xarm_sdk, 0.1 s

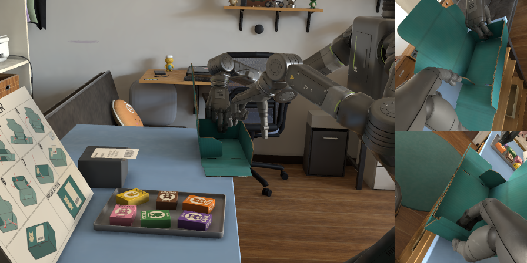R 475 -110 898, 1 -11 -99, 1 99 -11, 5, tips 15 36 124, 23 55 124, 6 56 123, -10 43 54, -22 42 51. L 410 181 983, 5 -6 -100, -70 71 -8, 96, tips 15 12 123, 23 -106 124, 7 -106 125, -10 -40 67, -21 -39 60. Base. Camera 517 1486 1341, 2 -96 -27, -100 -3 3
right.set_servo_cartesian([474.7, -110.3, 897.8, -174.0, 0.5, 179.4])
right.set_gripper_position(45)
right.move_thumb(15.1, 35.6, 123.6)
right.move_index(22.8, 55.2, 123.8)
right.move_middle(6.0, 56.2, 123.0)
right.move_ring(-9.9, 43.4, 53.6)
right.move_little(-22.1, 42.2, 51.0)
left.set_servo_cartesian([410.2, 180.6, 983.5, -175.3, -0.2, -135.2])
left.set_gripper_position(850)
left.move_thumb(14.9, 12.3, 122.9)
left.move_index(23.3, -105.5, 123.9)
left.move_middle(6.5, -106.3, 125.2)
left.move_ring(-10.0, -39.9, 66.6)
left.move_little(-21.0, -39.0, 59.7)
base.move(0.0, 0.0, 0.0)

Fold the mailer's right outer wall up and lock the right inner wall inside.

right.set_servo_cartesian([472.6, -113.0, 879.6, -172.6, -0.9, 179.4])
right.set_gripper_position(0)
right.move_thumb(16.9, 48.6, 119.4)
right.move_index(22.7, 53.2, 122.8)
right.move_middle(6.3, 53.0, 121.8)
right.move_ring(-10.1, 43.7, 55.4)
right.move_little(-21.7, 42.3, 51.2)
left.set_servo_cartesian([410.9, 180.1, 983.4, -175.4, -0.3, -135.2])
left.move_thumb(15.2, 12.7, 122.9)
left.move_index(23.4, -105.1, 124.5)
left.move_middle(6.5, -106.3, 125.1)
left.move_ring(-10.2, -40.1, 66.4)
left.move_little(-20.8, -39.0, 59.7)
base.move(0.0, -0.1, 0.0)
